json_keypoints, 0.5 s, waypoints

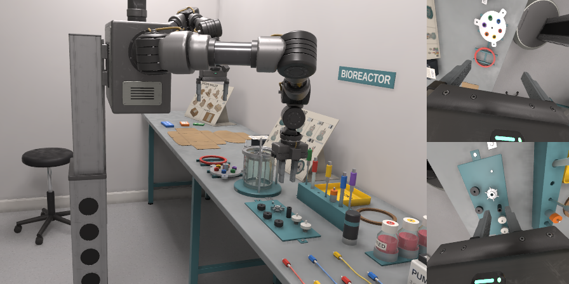R 510 -256 129, 0 0 -100, 100 4 0, 31. L 399 253 323, 0 0 -100, -99 -10 0, 110. Base. Camera -116 -1385 552, 30 92 -24, 95 -30 5
{"right": {"points": [510.2, -256.8, 249.0, 484.6, -257.4, 129.0, 536.0, -255.4, 129.0]}, "left": {"points": [398.6, 253.5, 443.1, 333.9, 246.5, 323.1, 463.2, 260.1, 323.0]}, "base": [0.0, 0.0, 0.000]}

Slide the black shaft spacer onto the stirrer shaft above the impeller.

{"right": {"points": [509.1, -292.8, 194.1, 483.9, -293.5, 74.0, 535.2, -291.6, 74.2]}, "left": {"points": [398.9, 253.8, 444.0, 334.3, 246.8, 324.0, 463.6, 260.4, 324.0]}, "base": [0.1, 0.0, 0.000]}
